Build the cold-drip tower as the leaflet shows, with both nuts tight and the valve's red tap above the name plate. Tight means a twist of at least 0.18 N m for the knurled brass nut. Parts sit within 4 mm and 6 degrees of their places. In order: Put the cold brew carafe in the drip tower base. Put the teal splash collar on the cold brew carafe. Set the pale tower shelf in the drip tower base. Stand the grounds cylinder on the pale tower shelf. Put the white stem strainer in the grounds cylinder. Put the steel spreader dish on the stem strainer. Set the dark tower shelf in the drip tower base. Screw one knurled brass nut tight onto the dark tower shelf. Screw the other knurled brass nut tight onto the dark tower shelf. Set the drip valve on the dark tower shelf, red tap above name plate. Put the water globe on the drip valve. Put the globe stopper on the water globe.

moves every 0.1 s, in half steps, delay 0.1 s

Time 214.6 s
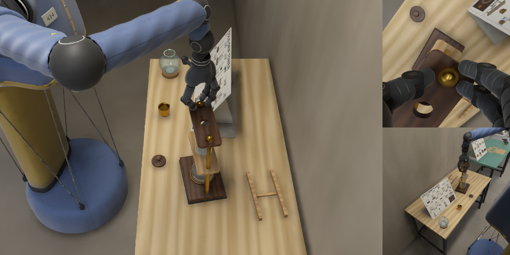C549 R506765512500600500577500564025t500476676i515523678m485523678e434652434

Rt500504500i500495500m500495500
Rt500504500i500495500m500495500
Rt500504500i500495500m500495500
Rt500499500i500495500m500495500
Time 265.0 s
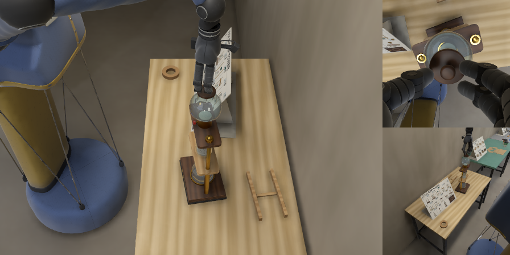C549 R509721493501600501477501403035t500470677i515528678m485528678e409616439

R439436514494500475500e418478466
R435434516493500472500
R436434522492500471500
R444440521492500471500t500499500
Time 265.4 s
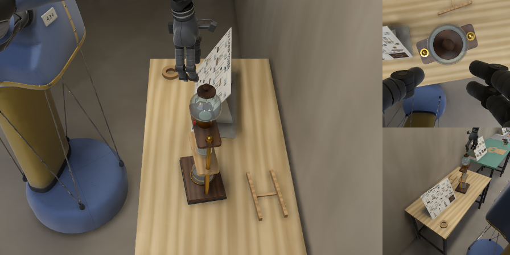C549 R496707496521598496477501403059t500459677i515540678m485540678e390612432

R455452516493500472500
R466466509495500476500
R481482506497500488500e466502485
hold
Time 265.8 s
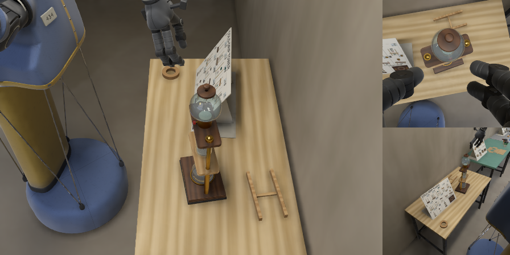C549 R489698498539592491478500403060t500458677i515540678m485540678e380611428

hold
R499498504
hold
hold
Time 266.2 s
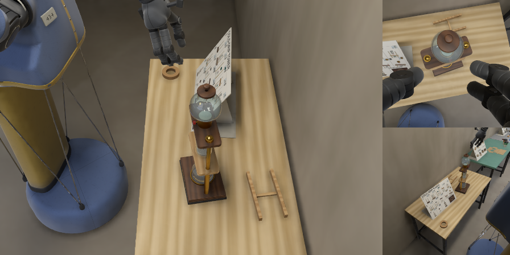C549 R488698498540591491477500403060t500458677i515540678m485540678e379610428

hold
hold
hold
hold
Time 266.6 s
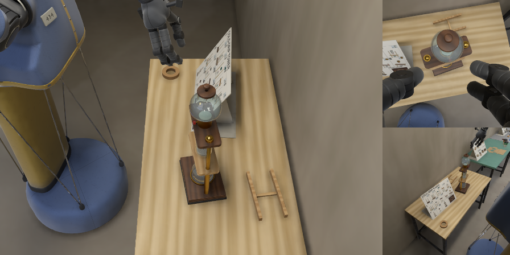C549 R488697498540591491477500403060t500458677i515540678m485540678e378610428

hold
hold
hold
hold
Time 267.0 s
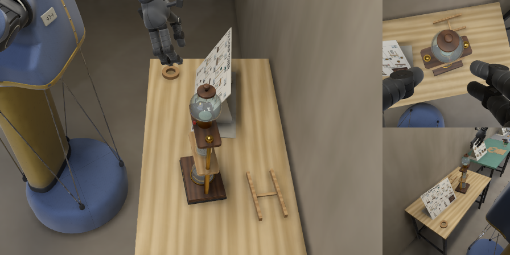C549 R488697498539591491477500403060t500458677i515540678m485540678e379610428

hold
hold
hold
hold
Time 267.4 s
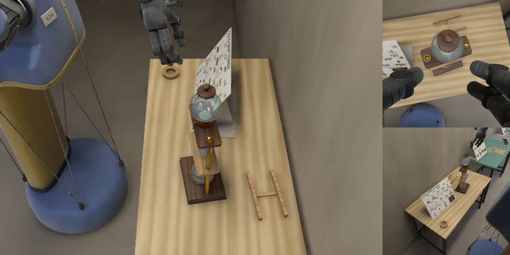C549 R488697498539591491477500403060t500458677i515540678m485540678e379610428

done
